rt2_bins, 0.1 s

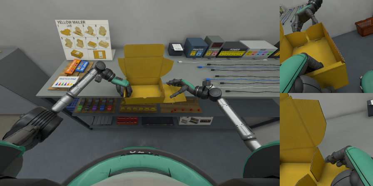R 468 -192 904, 2 84 -54, 100 3 7, 90, tips 15 -7 125, 21 96 127, 4 100 125, -13 101 122, -28 101 104. L 434 88 874, -36 -13 -92, -8 99 -11, 5, tips 16 -37 124, 21 -57 125, 4 -57 125, -13 -58 121, -28 -58 110. Base. Head 0 50. Camera 99 -1 1360, 60 0 -80, 0 -100 0

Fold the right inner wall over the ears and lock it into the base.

0 119 116 127 133 128 125 62 128 130 128 128 126 128 128 125 128 128 125 128 128 126 129 128 128 128 128 128 128 255 128 128 128 128 128 128 128 128 128 128 128 128 128 128 128 128 128 128 128 128
